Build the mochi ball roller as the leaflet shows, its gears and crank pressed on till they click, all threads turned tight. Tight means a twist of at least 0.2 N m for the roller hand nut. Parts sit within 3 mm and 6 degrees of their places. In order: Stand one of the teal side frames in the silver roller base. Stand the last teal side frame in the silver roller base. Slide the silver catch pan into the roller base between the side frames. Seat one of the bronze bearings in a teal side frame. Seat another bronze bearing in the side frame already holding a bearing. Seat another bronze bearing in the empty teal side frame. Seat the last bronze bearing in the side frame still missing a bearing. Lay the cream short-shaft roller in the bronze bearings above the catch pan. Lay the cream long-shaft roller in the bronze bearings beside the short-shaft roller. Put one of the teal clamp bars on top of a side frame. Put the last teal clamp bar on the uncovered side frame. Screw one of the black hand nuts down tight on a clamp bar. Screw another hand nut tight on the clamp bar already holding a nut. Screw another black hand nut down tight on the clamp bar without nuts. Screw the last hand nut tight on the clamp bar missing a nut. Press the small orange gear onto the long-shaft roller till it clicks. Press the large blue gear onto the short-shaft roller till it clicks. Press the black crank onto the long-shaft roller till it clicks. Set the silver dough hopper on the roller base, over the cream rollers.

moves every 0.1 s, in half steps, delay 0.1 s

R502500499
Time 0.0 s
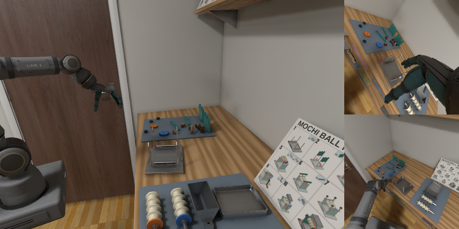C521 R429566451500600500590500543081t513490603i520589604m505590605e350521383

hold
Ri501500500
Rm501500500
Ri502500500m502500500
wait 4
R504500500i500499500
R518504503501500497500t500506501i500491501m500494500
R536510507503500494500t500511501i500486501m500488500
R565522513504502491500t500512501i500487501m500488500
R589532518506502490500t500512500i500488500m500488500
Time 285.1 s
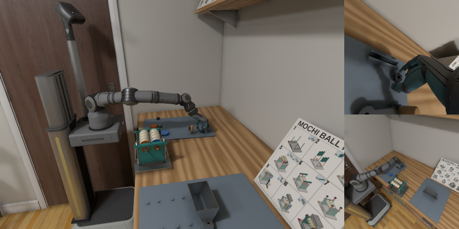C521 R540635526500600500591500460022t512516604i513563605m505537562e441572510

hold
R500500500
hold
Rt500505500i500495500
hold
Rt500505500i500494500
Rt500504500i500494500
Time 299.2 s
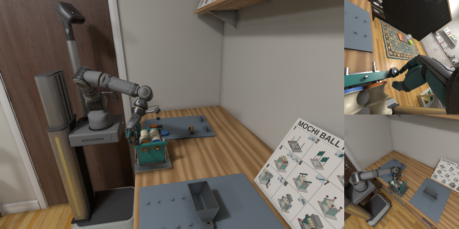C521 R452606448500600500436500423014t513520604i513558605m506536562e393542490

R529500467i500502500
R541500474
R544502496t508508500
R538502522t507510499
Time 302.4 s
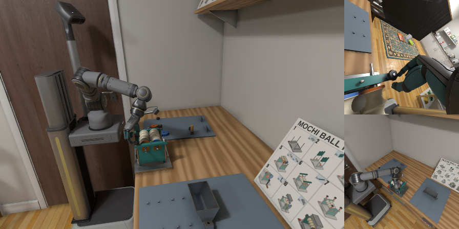C521 R452606446500600501436500423012t511517605i514547603m506536562e394542490

R541502474i499511502
R544500496t508508500
R539500524t507510499
R517500541t502504499
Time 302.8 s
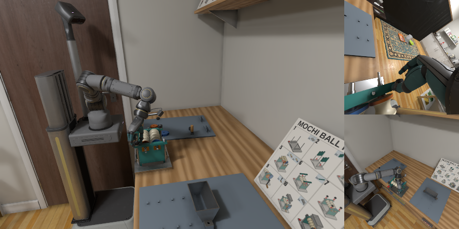C521 R458606443500600501436500423016t513519605i513558605m506536562e400546488

R492500542t499500500e485486506
R471500533e467480507
R460500530e463478508
R458500508t498497501i499492500
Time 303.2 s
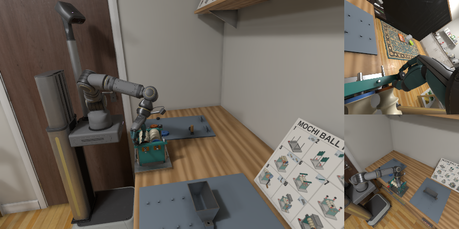C521 R457606448500600500436500423017t514522604i513566606m505536562e396543490

R465500479t499498500i500491499
R484500461i500496500
R509500460i499500500
R529500467i500501500
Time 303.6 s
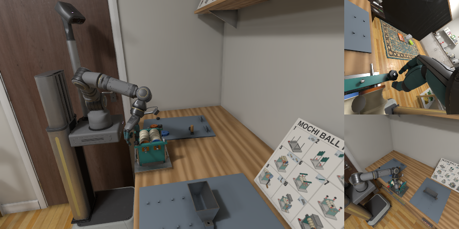C521 R452606446500600501436500423017t511517605i513558605m505536562e394543489

R541500474t505504500i500501500
R544500496t508508500
R539500524t507510499
R517500541t502504500
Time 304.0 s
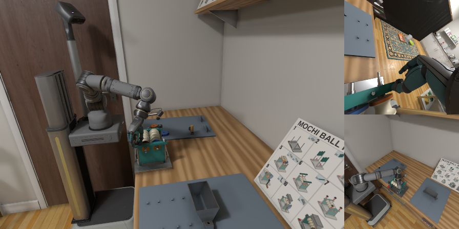C521 R458606443500600501436500423016t513519605i513559605m505536562e400546488

R492500542t499500500
R471500533
R460500530t498498500
R459500510t498496501i499492499e463486503
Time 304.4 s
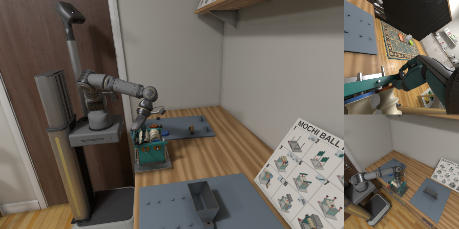C521 R457606448500600500436500423016t514523604i513566606m505536562e396542490

R465500479i500491499
R486500460t500499500i500497499
R509500460i500501500
R529500467
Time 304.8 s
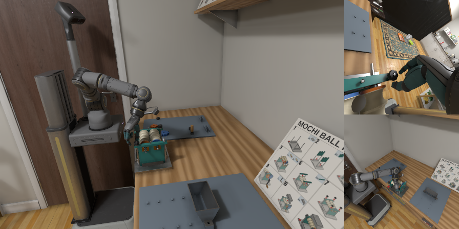C521 R452606446500600501436500423017t511517605i513558605m505536562e394543489

R541500474t504504500
R544500496t507508500
R539500524t506510499
R517500541t502504500
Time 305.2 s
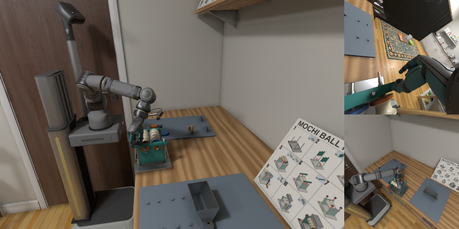C521 R458607443500600501436500423017t513519605i513559605m505536562e400546488

R492500542t499500500
R471500533
R460500530t498497500i499496499
R458500508t497495500i499492499
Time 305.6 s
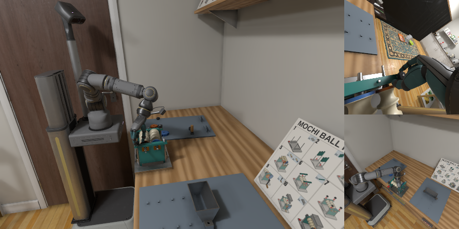C521 R457607448500600500436500423015t515524604i513566606m505536562e396542490

R463500480i499491499
R486500460t500499500i500497500
R509500460i500500501e511522482
R530500469i500501500
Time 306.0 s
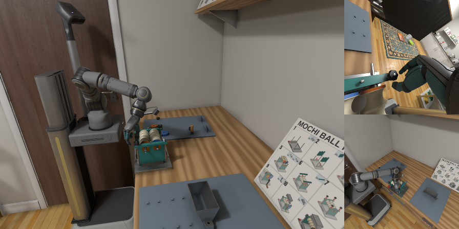C521 R452607446500600501436500423017t511517604i513558605m505536562e394543489

R541500474t505504500
R544500496t508508500
R538500522t507510500
R517500541t502504500
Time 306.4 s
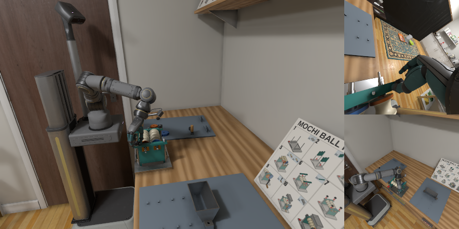C521 R458607443500600501436500423016t513519604i513559605m505536562e400546488

R492500542t499500500
R472500535
R460500530
R458500511t497495501i499492500
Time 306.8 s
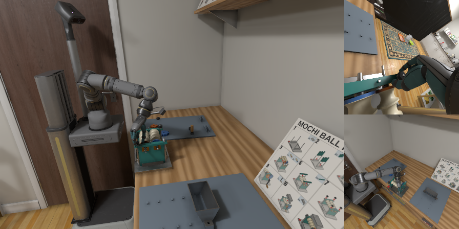C521 R457607448500600500436500423015t515524604i513566606m505536562e396543490

R463498480i500491499
R486500460t499499500i500497500
R509500460i500500499
R530500469i500501500
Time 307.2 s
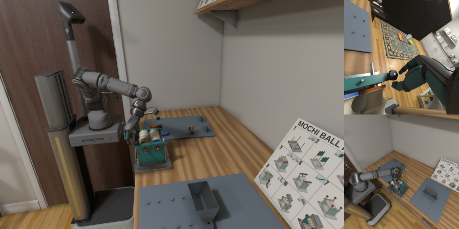C521 R452607446500600501436500423017t510517605i513558605m505536562e394542489

R541500474t505504500i500501500
R546500496t511506500
R542500520t514509500
R518500538t505505500e506500503
